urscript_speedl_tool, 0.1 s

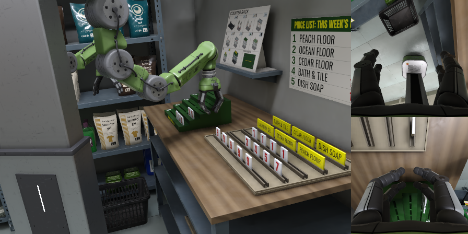R 124 385 1249, 0 100 1, -97 0 -25, 17, tips 18 -17 147, 18 16 147, -18 16 147, -18 -17 146. L -410 336 1594, 0 100 0, 98 0 -19, 126, tips 18 74 147, 18 -74 147, -18 -74 147, -18 74 147. Base. Camera 503, -3 31 95, 100 9 0

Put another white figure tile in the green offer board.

speedl(in_tool([0.224, -0.072, 0.009, 0.00, 0.00, 0.00]), a=5) # right
rq_move(220) # right
set_thumb([0.000, 0.000, 0.000]) # right
set_index([0.000, 0.000, 0.000]) # right
set_middle([0.000, 0.000, 0.000]) # right
set_ring([0.000, 0.000, 0.000]) # right
speedl(in_tool([0.000, 0.000, 0.000, 0.00, 0.00, 0.00]), a=5) # left
rq_move(0) # left
set_thumb([0.000, 0.000, 0.000]) # left
set_index([0.000, 0.000, 0.000]) # left
set_middle([0.000, 0.000, 0.000]) # left
set_ring([0.000, 0.000, 0.000]) # left
set_base([0.000, 0.000, 0.00])
